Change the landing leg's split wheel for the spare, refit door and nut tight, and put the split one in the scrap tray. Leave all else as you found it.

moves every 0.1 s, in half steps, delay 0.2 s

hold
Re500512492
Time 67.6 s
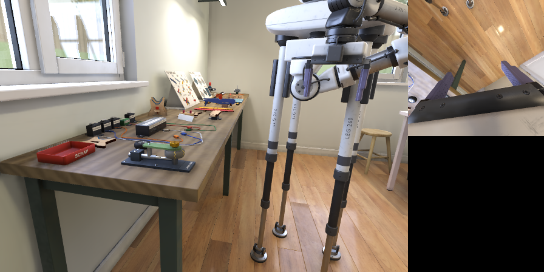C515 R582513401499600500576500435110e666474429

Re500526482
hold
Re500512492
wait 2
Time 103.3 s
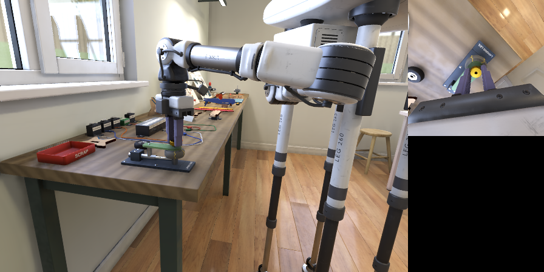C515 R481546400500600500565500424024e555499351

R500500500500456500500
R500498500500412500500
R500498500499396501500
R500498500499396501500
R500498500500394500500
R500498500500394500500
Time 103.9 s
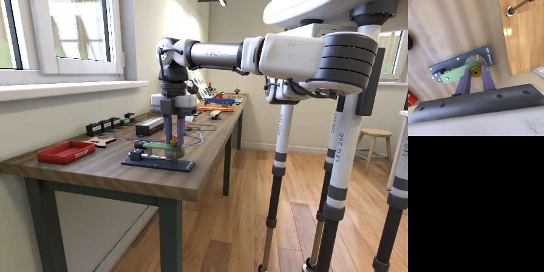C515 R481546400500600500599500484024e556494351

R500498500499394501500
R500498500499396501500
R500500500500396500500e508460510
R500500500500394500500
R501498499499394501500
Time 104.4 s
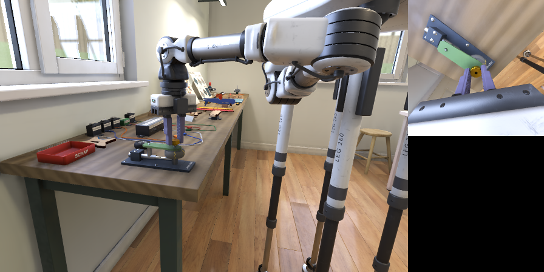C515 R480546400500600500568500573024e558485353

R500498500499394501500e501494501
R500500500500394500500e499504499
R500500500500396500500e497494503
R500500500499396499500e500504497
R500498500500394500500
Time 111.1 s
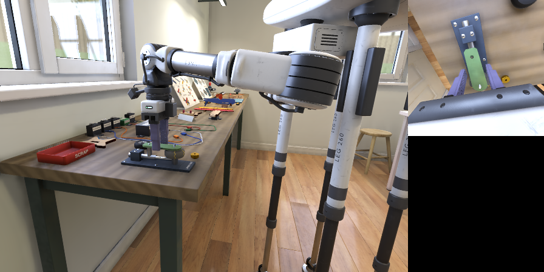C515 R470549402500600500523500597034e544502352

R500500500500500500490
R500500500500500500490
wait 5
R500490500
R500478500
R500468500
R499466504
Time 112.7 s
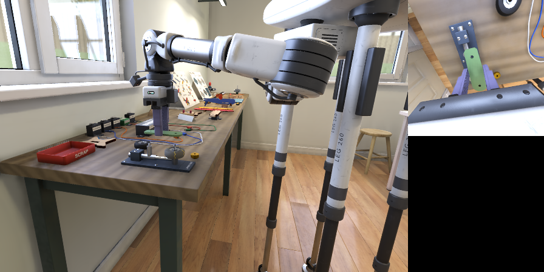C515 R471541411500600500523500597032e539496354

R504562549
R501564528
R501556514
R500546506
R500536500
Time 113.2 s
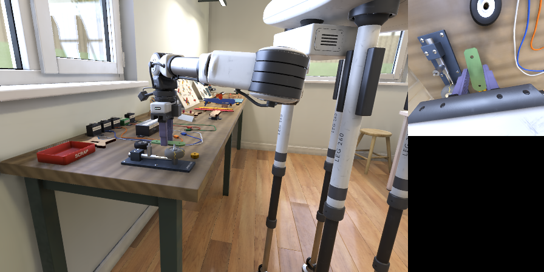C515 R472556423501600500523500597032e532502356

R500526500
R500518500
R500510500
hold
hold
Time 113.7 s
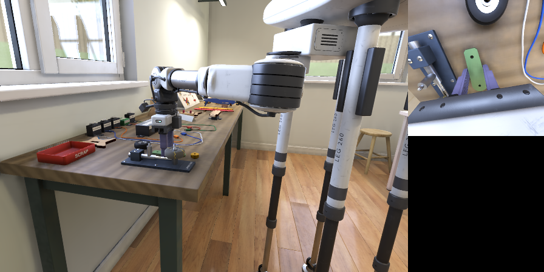C515 R472562423501600500523500597032e532505356

R500502500500500500510
hold
hold
hold
hold
hold
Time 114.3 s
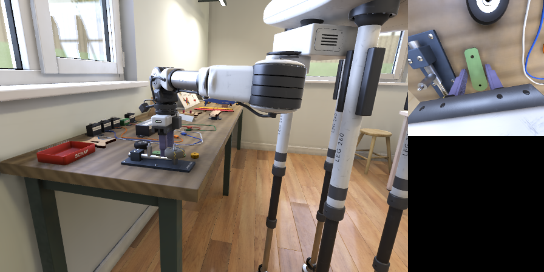C515 R472562423500600500523500597041e532505356

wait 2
R500488500500500500526
R500470500
R501442499e501478501
R503422494e504472501
R509422475
R516436452
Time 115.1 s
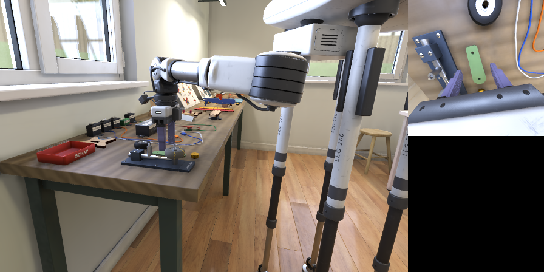C515 R472551423500600500523500597067e533500356

R527462428
R532486413e590488478
R530514422e584486484
R524536441e563500490
R514548467
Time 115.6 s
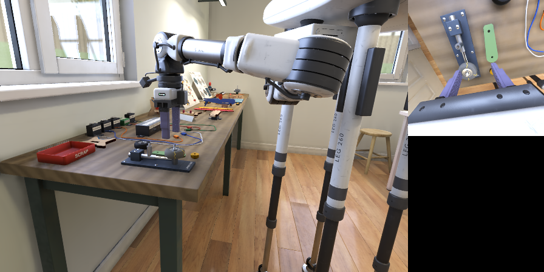C515 R479543404500600500523500597067e551496352

R505550486
R500540497
R500526500
hold
R500504500
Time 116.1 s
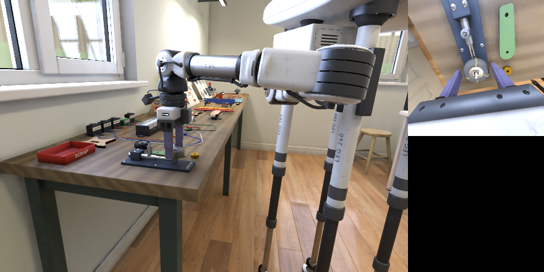C515 R480554400500600500523500597067e556500350

hold
R500500500500500500460
R500500500500500500460
R500500500500500500460
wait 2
R500500500500500500460
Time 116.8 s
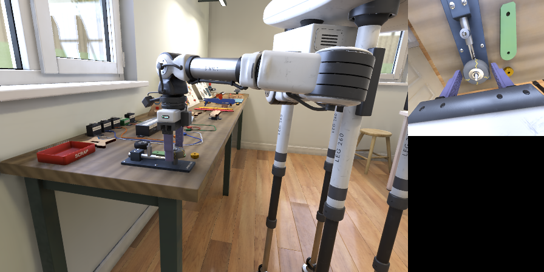C515 R480554400500600500523500597055e556500350

R500500500500500500490
R500500500500500500490
R500500500500500500490
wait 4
R500486500
R500470500
R500456500
R499450501500498500500
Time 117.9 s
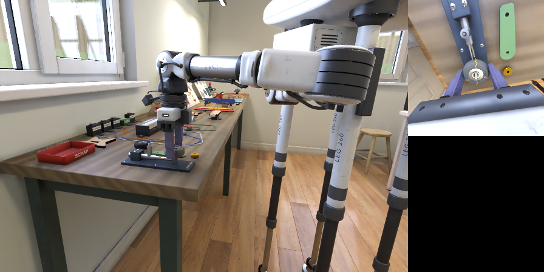C515 R480551400500600500523500597054e556499351

R487452502500490500500
R472462504500478500500
R449476508500456500500
R433490512500438500500
R423498514500428500500
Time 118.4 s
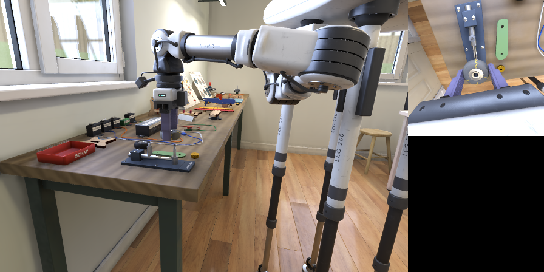C515 R474541401500600500505500600054e550492353

R421500515499426501500
R423500514499426501500
R421500513497424503500
R421500513499424501500
R423500514499424501500
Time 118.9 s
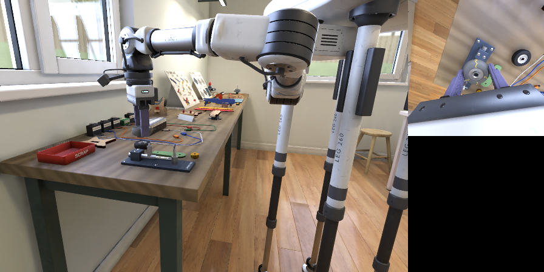C515 R454540405501600501440500580054e531485360

R421500515499424501500
R423500514499426501500e438496539
R423500514499426501500e438500541
R423500514499424501500e441500544
R423500514499424501500
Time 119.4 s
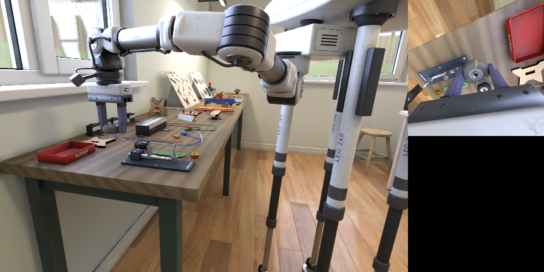C515 R433540409501600501403500523054e514483370

R423500514497426503500
R420500514497426503500
R421502515499424501500
R426510514499424501500
R430522512499428501500
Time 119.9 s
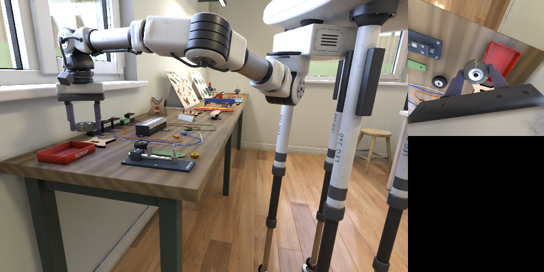C515 R411541413500600500411500454054e497484386

R445538510499436501500
R462548506499448501500
R480542501499468501500
R493528502
R499512501
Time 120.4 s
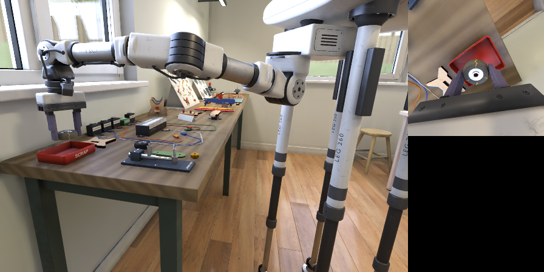C515 R398550415500600500446500416054e487491398

hold
hold
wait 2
R501512499
R503526497
R503538497
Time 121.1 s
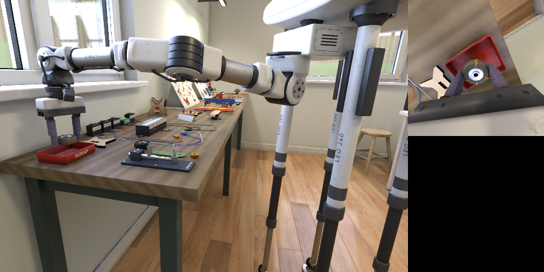C515 R398552415500600500447500415054e487492398

R501540499
R500532500
R500522500501500501500
hold
R501504499
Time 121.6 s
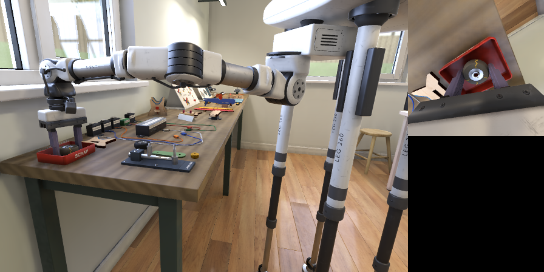C515 R399560415500600500447500415054e487496396

hold
hold
R500502500499500499510
hold
hold
hold
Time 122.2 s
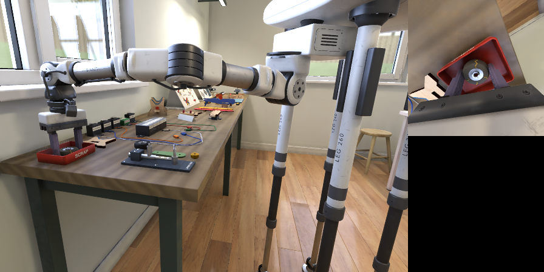C515 R399561415499600500447500415060e487496396

hold
hold
R500488500
R500472500500500500510
R503458500
R510454504500506500500
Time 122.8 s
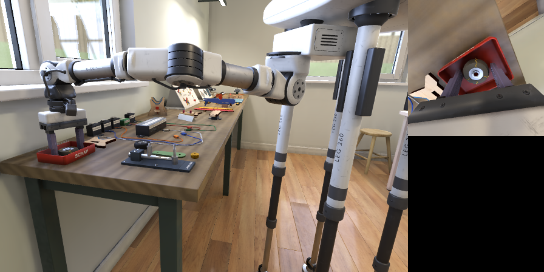C515 R399559415500600500447500415064e487495396

R530464514500524500500
R552480526501544499500
R570492533501558499500
R577500537501566499500
R580500540501570499500
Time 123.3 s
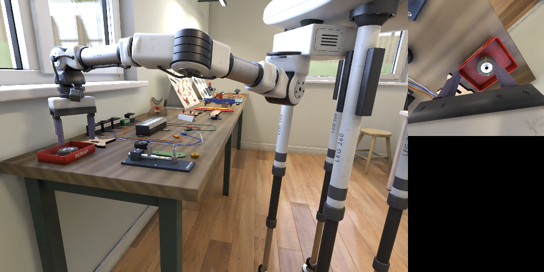C515 R409551420500600500425500434074e494488388

R583500540501570499500
R584500541501568499500
R581500541501568499500e532500467
R581502541500570497500
R578502538500568497500
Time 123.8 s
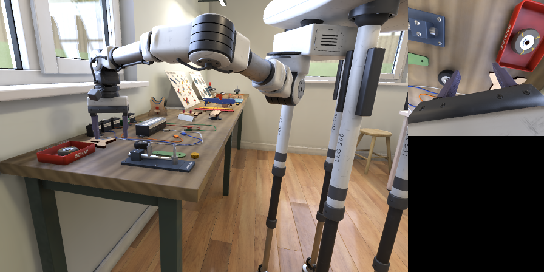C515 R431551430499600500400499492074e505484378

R567504533501558499500
R554510527501544499500
R533516517501524499500
R515516508501508499500
R504510501
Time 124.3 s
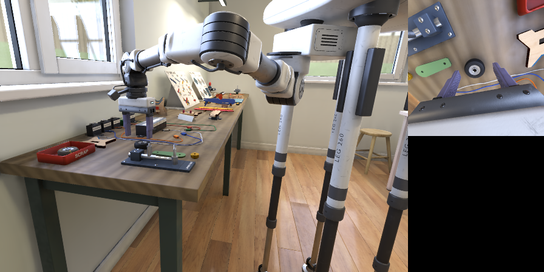C515 R447553438500600500407500538074e509485373

R500504500500500500500
R500500500
hold
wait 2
R502508504500500500493
R502518507
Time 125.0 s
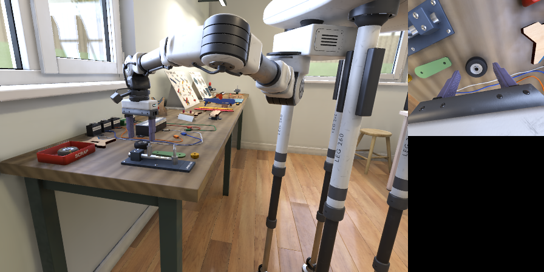C515 R448554438500600500408500539074e509485373

R502528504
R501530501
R501526501
R500516500
R500508500
